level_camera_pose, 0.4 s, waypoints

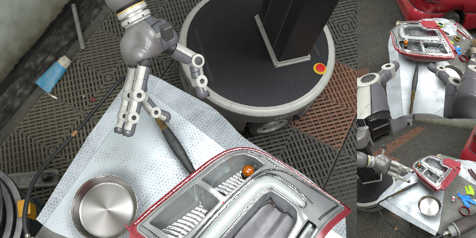R -4 675 327, 44 57 -69, -80 -10 -60, 72, tips 0 -56 176, 30 125 157, 0 39 178, -30 125 157. Camera 893, -1 92 39, 100 1 0
R499669332544557431420490440072t500500500i500500500m500500500r500500500

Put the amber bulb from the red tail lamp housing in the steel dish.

R512673322544557431420490440045t500517500m500488500
